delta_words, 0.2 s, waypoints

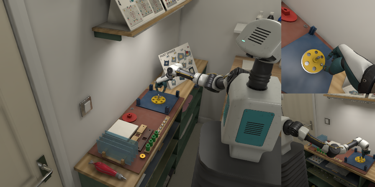R 141 882 1417, 0 100 0, -95 0 33, 14, tips 15 27 125, 15 67 126, 6 44 73, -10 40 66, -22 40 59. Base. Camera 970, -1 54 84, 100 1 0

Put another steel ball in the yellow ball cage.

R left 9 up 22 near 36 tipaway 0t500500500i500500500m500500501r500500500l501499501 B500500500
